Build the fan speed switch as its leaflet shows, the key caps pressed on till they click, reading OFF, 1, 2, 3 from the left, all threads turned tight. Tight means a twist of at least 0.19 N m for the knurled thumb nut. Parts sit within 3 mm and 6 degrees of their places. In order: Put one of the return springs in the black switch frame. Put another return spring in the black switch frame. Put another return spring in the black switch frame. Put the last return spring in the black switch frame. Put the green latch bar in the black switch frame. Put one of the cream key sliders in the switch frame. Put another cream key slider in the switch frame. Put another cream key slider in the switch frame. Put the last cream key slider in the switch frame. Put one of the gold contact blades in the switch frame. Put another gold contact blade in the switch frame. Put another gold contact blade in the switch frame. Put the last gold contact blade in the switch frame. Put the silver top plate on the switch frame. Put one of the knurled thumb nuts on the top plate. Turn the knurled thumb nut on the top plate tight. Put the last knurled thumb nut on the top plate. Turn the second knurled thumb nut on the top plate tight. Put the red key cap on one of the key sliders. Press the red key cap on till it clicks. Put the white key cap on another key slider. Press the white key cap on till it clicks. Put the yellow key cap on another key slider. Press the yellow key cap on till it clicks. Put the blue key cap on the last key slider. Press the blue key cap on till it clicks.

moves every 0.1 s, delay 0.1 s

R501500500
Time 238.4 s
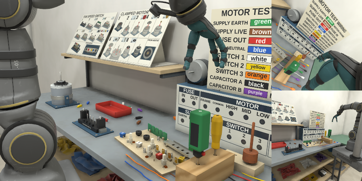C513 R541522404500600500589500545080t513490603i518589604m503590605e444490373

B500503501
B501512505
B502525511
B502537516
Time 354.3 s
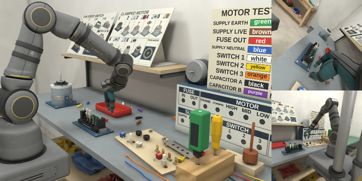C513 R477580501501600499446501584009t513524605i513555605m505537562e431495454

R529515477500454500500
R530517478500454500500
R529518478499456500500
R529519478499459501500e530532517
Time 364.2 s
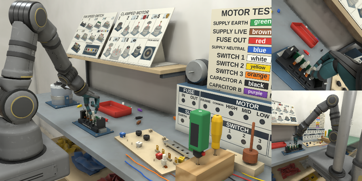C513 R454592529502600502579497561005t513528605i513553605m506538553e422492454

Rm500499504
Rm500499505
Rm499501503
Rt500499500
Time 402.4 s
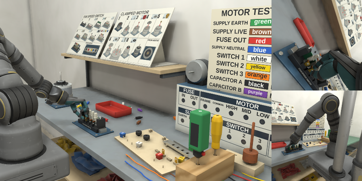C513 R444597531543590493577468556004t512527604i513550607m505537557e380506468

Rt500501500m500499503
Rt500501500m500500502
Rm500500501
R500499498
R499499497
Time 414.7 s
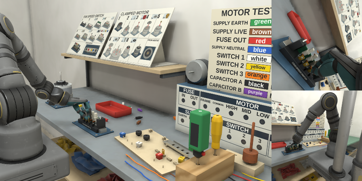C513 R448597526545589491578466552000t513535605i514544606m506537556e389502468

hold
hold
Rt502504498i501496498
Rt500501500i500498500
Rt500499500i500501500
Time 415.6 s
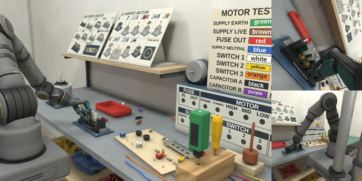C513 R448597526544589491578466552000t512532605i514547606m506537556e389502469

Ri499505500m500499503
Rm500500504
Rm500500504
Rm500500502
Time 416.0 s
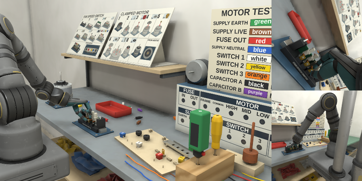C513 R448597526544589491578466552004t512527605i513551606m506536559e389502469

Rm500500502
hold
R500499498
R499499497
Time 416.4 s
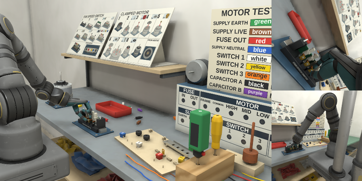C513 R448597526544589491578466552004t512527605i513552606m506536562e389502469

hold
hold
hold
hold
R501494499t501503499i501496499
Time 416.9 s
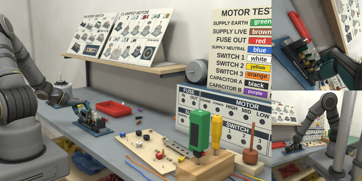C513 R447597525544589491578466552004t512527605i513552606m506536562e389502468

R502487498499500500500t501508498i502491498m500500499
R509476494497501501500t500503499i500497499m499500500
R517468487495502503500t500506498i500495498m500500499
R529468478492503506500t499497501i499503501m500500501
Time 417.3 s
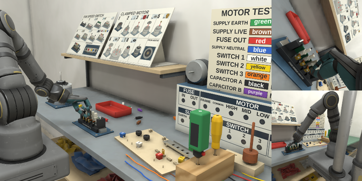C513 R448592524544589490579467552000t513532603i514546604m505536562e391499466

R539472469489503508500t500497501
R547480463487504509500
R550486460487504509500
R552492458487504508500
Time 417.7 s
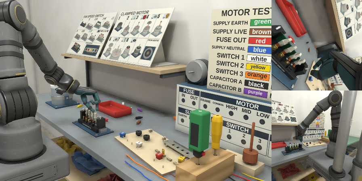C513 R460584515536591478583480552000t513530604i513548605m505536562e405492455

R552496457488503507500
R553500456489503506500
R554502456491503506500
R554504455492503505500
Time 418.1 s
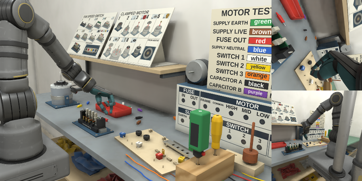C513 R476583501528590465586493551000t513530604i513549605m505536562e414491449

R554506455493502504500e499503515
R554508455494502504500
R554509456495501503500
R554510455496501502500
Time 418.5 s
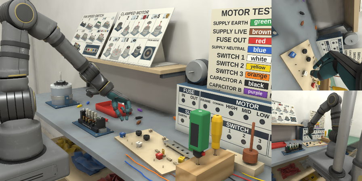C513 R493585486522588457587502549000t513530604i513549605m505536562e414491452

R554512455497501501500
R554514455
R553515455498500501500
R550517458
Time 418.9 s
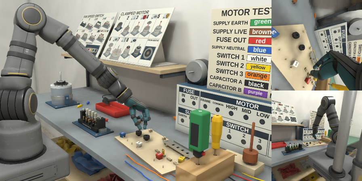C513 R509589472520587454588505548000t513530604i513549605m505536562e419495462

R544517462
R534515471
R523513481
R513508490
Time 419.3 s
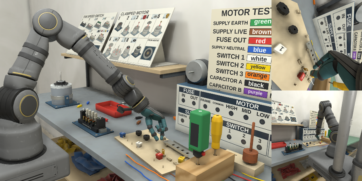C513 R523594461519586453588507548000t513530604i513549605m505536562e432499465

hold
R503501498
hold
hold
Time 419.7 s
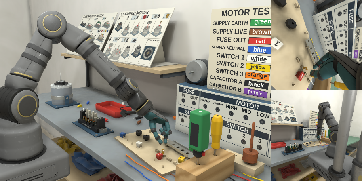C513 R525595459519586453588507548000t513530604i513549605m505536562e435500466

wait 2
R500503500500501500500
R500507500
R500513500
R501518500500501499500
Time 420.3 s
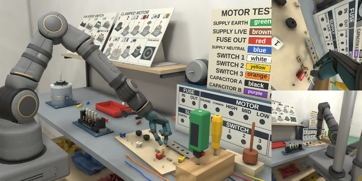C513 R525597459519586453588506547000t513530604i513549605m505536562e435501467

R501518500
R501514500
R500508499
R500504499
